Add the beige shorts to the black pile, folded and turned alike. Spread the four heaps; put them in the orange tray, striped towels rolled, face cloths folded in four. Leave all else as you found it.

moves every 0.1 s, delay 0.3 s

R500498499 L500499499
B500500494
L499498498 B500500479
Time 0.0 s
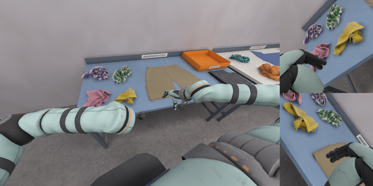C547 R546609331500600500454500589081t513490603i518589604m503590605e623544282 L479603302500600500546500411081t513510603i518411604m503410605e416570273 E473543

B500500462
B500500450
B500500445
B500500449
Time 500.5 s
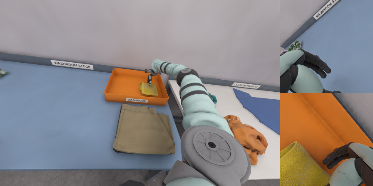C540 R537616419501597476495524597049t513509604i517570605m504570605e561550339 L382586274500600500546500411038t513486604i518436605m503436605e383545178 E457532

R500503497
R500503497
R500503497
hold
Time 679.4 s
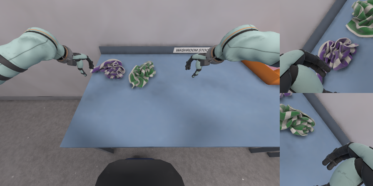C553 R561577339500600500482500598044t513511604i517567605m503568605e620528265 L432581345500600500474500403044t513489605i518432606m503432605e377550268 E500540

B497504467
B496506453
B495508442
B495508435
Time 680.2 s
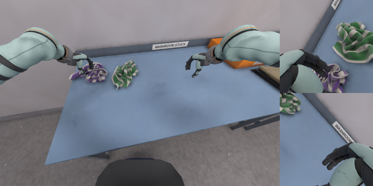C553 R561577339500600500482500598044t513511604i517567605m503568605e619528268 L432581345500600500474500403044t513489605i518432606m503432605e376550265 E500540

B496506456
B497504471
B499501487
hold
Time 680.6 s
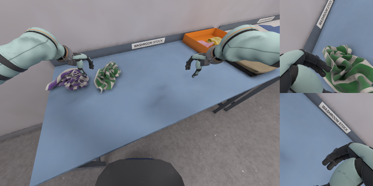C553 R561577340500600500482500598044t513511604i517567605m503568605e619528267 L432581345500600500474500403044t513489605i518432606m503432605e377550266 E500540

hold
hold
hold
R480500499501496500500 L496501506500499500500t500498500i500502500m500502500
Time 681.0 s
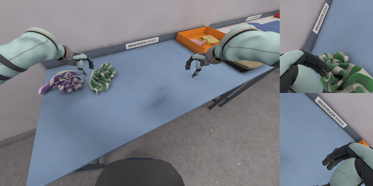C553 R561577340500600500482500598044t513511604i517567605m503568605e620528265 L432581345500600500474500403044t513489605i518432606m503432605e377550268 E500540

R461503500502492501500 L492503514500497500500t500494500i500505500m500505500
R455505501502490501500 L490505517500497500500i500505500m500505500
R455505500503490501500 L490505517500497500500t500495500i500506500m500505500
R455503500503490502500 L490503516501497500500t500496499m500502499
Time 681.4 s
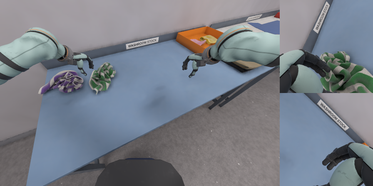C553 R555578340500600501477499597044t513511604i517567605m503568605e618528267 L431582348500600500475500403042t513488605i518433606m503433605e378551269 E500540

R456503499503490502500 L491503515501497500500t501486497i500510498m500505499
R456504499503490501500 L491503515501497500500t500497499i500503499m500501499
R456504500502490501500e473505524 L491504515500497500500t500490498i500507498m500504499
R456504500502490502500 L490504516500497500500t499506501i500496501m500500501
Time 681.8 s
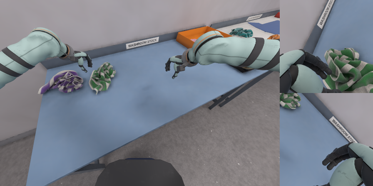C553 R535580340497600505463495593044t513511604i517567605m503568605e611530277 L427584355500600500480500402030t513482605i518440606m503438605e380553271 E500540

R456504500503490502500 L490504516501497501500m500500501
R456504500503490502500 L491503516501497501500
R456503500503491502500 L492503516501497500500
R457504500503491502500 L491504516501497500500
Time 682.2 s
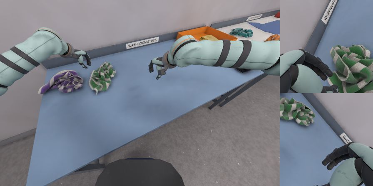C553 R515583341495600507449491586044t513511604i517567605m503568605e600533288 L422587363500600500484500401021t513476603i518444605m503441605e383555275 E500540

R457505499503490502500 L491504515500497500500
R458507499503489502500 L494506512500497500500
R459510498502488503500 L497508510
R460511497502488504500 L498510509501499501500
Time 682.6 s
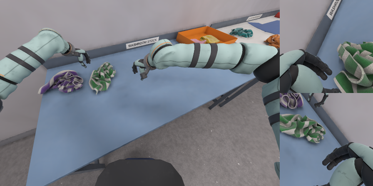C553 R495585341492599510437487577044t513511604i517567605m503568605e586537296 L418589370500600500488500401028t512481604i518441605m503440605e387557279 E500540

R461511498503488504500e471516506 L497510508501498501500
R461511498503488504500e469516505 L497510508
R460511498503488504500e468517503 L497510508500498500500
R460511498503488505500 L498510508
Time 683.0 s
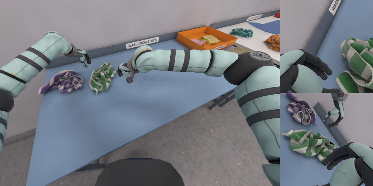C553 R476590340486598510425483564044t513511604i517567605m503568605e573543300 L416594375500600500491500400028t512481604i518440605m503440605e391559282 E500540

R460511498502488505500 L498509509501499501500
R461511498502489504500 L497510508501498501500
R460511498503489504500 L498510508
R460511498503488504500 L497510508501498500500
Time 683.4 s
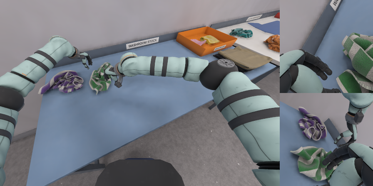C553 R457596340479597511415476548044t513511604i517567605m503568605e558550302 L414600380501600499494499400028t512481604i518440605m503440605e395561285 E500540

R464510498503489504500 L498509507
R479506499502494503500 L500504504
R495501499
hold
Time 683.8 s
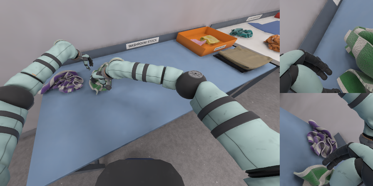C553 R439602339472596509409471531044t513511604i517567605m503568605e541558299 L412605384500600500496500400028t512481604i518440605m503440605e400563287 E500540

hold
R501498499
hold
R499502498 L500503499
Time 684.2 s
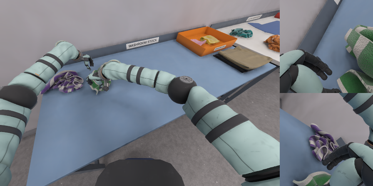C553 R435603339470595509409469528044t513511604i517567605m503568605e534562297 L412606385500600500496500400028t512481604i518440605m503440605e401563288 E500540

R497509497 L501510499
R495515497 L501515499
R493516497 L501517499
R495513497 L501514499
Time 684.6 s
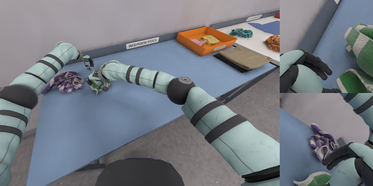C553 R435604339470595509409469528044t513511604i517567605m503568605e534562296 L412607386500600500496500400028t512481604i518440605m503440605e402564288 E500540

R499508497 L501508499
R501505498 L501504498
R501504498e495501498 L501503498
R501503498e495499499 L501503498
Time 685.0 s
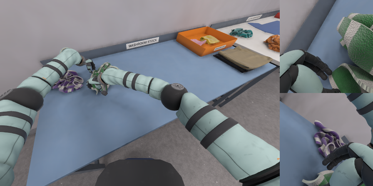C553 R431612339470595509409469528044t513511604i517567605m503568605e529567293 L412615386500600500496500400028t512481604i518440605m503440605e404567289 E500540

R502503499e495501498 L501503498
R501502498e496501497 L501502498
hold
hold
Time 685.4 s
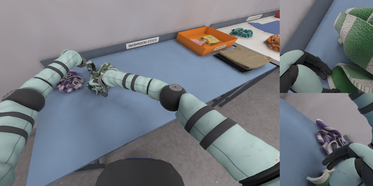C553 R431614339470595509409469528044t513511604i517567605m503568605e528567293 L412617386500600500496500400028t512481604i518440605m503440605e404568289 E500540

hold
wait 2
R503497498 Lt500500501
hold
R503497498
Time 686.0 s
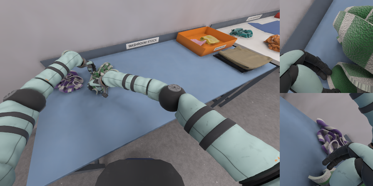C553 R431615339470595509409469528044t513511604i517567605m503568605e527567293 L412618386500600501496501400028t512481604i518440605m503440605e405569289 E500540

hold
Lt501500500
R501498498
Rt500506500i500495500m500495500 Lt500493499i500505500m500505500
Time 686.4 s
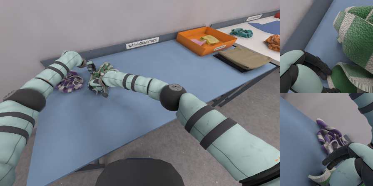C553 R432615339470595509409469528044t513511604i517567605m503568605e528567293 L412618386500600501497501400028t512481605i518440605m503440605e405569289 E500540

hold
Ri500495500 Li500505500m500505500
Rt500504500i500495500m500495500 Lt500496500i500506500m500505500
Rt500504500i500495500m500495500 Lt500497500i500505500m500505500
Ri500495500 Lt500497500i500506500m500505500
Rt500504500i500495500m500495500 Lt500496500i500506500m500505500
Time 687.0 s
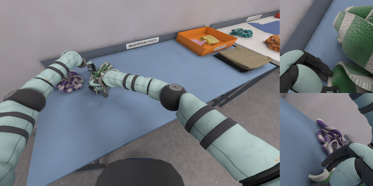C553 R431615339470595509409469528035t513516604i517563605m503563605e528567293 L412618386500600501496501400018t513476604i518445605m503445605e405569289 E500540

Rt500504500i500495500m500495500 Lt500496500i500506500m500505500
Ri500495500 Lt500496500i500507500m500505500
Rt500504500i500495500m500495500 Lt500495500i500507499m500506500
Rt500504500i500495500m500495500 Lt500495500i500507499m500506500
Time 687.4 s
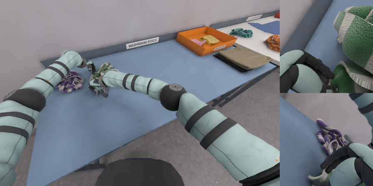C553 R431615339470595509409469528026t513520604i517557605m503558605e528567293 L412618386500600501496501400010t512473604i518450606m503450605e405569289 E500540

Rt500504500i500495500m500495500 Lt500494500i500507498m500506500
Rt499504500i500495500m500495500 Lt500499499m500507499
Rt499504500i500494500m500495500 Lt502484494i499512495m501507496
Rt500505500i500494500m500495500 Lt504469485i497521489m501511493
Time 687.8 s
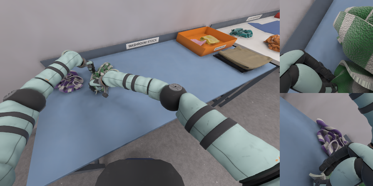C553 R431615339470595509409469528016t513524604i517551605m504552605e528567293 L412618386500600501497501400002t512470605i518455606m503455606e405569289 E500540

Rt500505500i500494499m500495500 Lt506457475i495528483m502514490
Rt500505500i500493499m500495500
Rt500506500i500494498m500494500
Rt500507499m500494499
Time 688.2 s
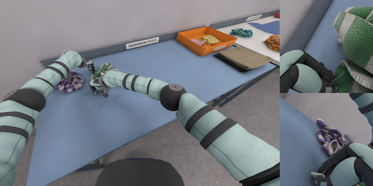C553 R431615339470595509409469528006t513528605i517546606m503547605e528567293 L412618386500600501497501400000t513471605i520458606m504458606e405569289 E500540

Rt501509497i500494498m500497498
Rt503525490i498485493m501491495
Rt505538480i496477487m501487492
Rt506542475i495474484m501485491
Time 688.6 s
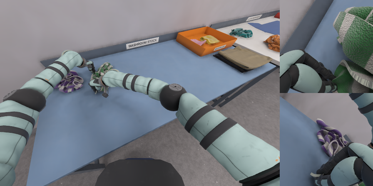C553 R431615339470595509409469528001t512529606i518541605m503542607e528567293 L412618386500600501497501400000t512469605i519457606m503459605e405569289 E500540

hold
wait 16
R502492498 L501494498
R503486498 L501487497
R504485497 L501483497
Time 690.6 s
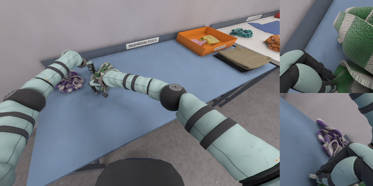C553 R431615339470595509409469528000t512532605i518538604m504542606e528567293 L412618386500600501497501400000t512469605i519456606m503459605e405569289 E500540

R504485496 L500482496
R504484496 L500483496
R504484496m501484490 L500483496
R506482496500501499500 L499480493
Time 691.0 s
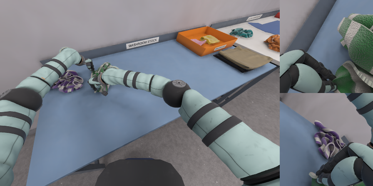C553 R432610338470595509409469528000t512532605i518538604m504542606e530564294 L412613385500600500496500400000t512469605i519456606m503459605e403567288 E500540

R509480496499503498500 L499477489502500500500
R511479495499504498500 L499476486503500500500
R511478495500504499500 L499475486503500500500
R511478496499504499500 L498476487503500499500
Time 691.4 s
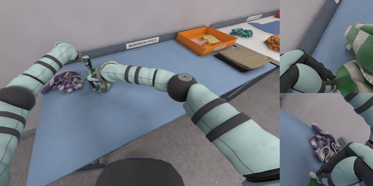C553 R434603338472595509409470529000t512532605i518538604m503542606e533559297 L411605384500600501497501400000t512469605i519456606m503459605e400564287 E500540

R511479497499504498500 L498476487502500499500
R511479497500504498500e508479502 L499476488502500500500e489489492
R510480496499503499500 L499478488502500500500
R507488496499502499500 L499485492
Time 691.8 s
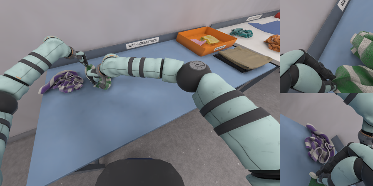C553 R438594337474596510411472535000t512532605i518538604m503542606e539550299 L410595378500600506497506400000t512469605i519456606m503459605e392562282 E500540

R503495498
hold
hold
hold
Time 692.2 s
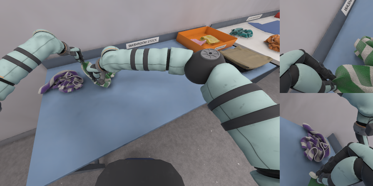C553 R442588336476597511412474539000t512532605i518538604m503542606e542542300 L409588375500600509497509400000t512469605i519456606m503459605e387557278 E500540

L502497498
L502497498501500500500
R502498498
hold
